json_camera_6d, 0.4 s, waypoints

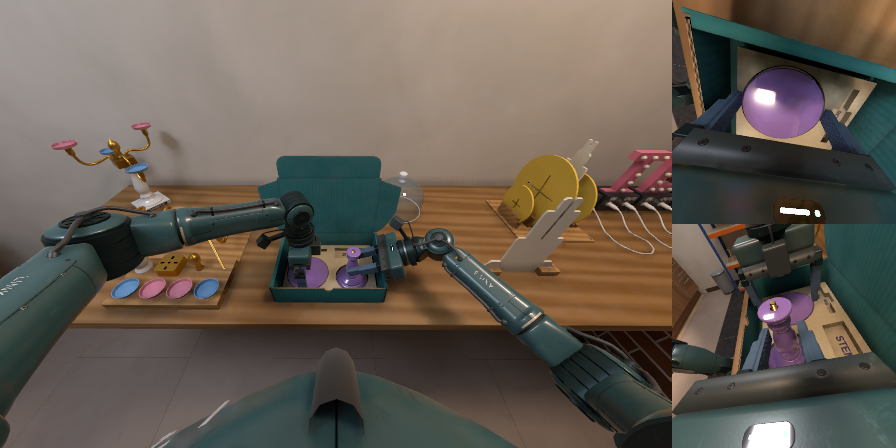R 42 101 568, -93 26 27, 4 -66 75, 37. L -81 124 607, 1 75 67, 0 -67 75, 110. Base. Head 0 41. Camera 525, 0 -75 -66
{"right": {"position": [0.042, 0.101, 0.568], "rotation": [-0.374, -0.704, -0.604, 0.037, -0.662, 0.749], "gripper": 0.037}, "left": {"position": [-0.081, 0.124, 0.607], "rotation": [-1.000, 0.011, 0.004, -0.004, -0.667, 0.745], "gripper": 0.110}, "base": [0.000, 0.000, 0.000], "head": [0.001, 0.720]}

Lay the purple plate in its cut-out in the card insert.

{"right": {"position": [0.042, 0.085, 0.554], "rotation": [-0.375, -0.704, -0.603, 0.041, -0.662, 0.748], "gripper": 0.032}, "left": {"position": [-0.096, 0.106, 0.590], "rotation": [-1.000, 0.007, -0.001, -0.006, -0.659, 0.752], "gripper": 0.110}, "base": [0.000, 0.000, 0.000], "head": [0.002, 0.720]}
